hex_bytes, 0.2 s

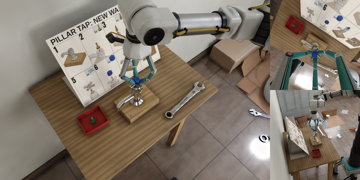R 4 619 433, 0 100 0, 76 0 65, 17, tips 0 -16 199, 12 7 199, -12 8 199. Base. Camera 1633, 0 85 53, 100 0 0

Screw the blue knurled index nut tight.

7FE7FE80581980546BE638007B780E86A82C82179F83F821800800800
